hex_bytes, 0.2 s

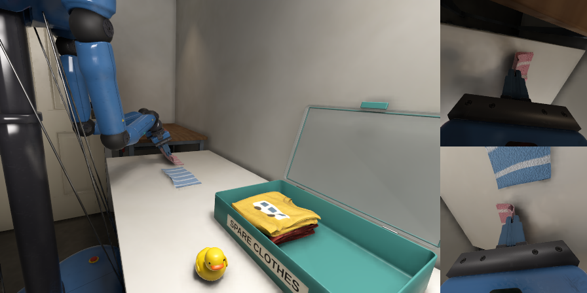R -275 318 1137, 36 91 21, -79 41 -45, 3. L -370 319 1301, 36 91 21, 78 -42 46, 2. Base. Camera 1169, 1 22 97, 100 -6 0

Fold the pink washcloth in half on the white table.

7F68EC8488857FE802F0980570F83279880D809F56800800800
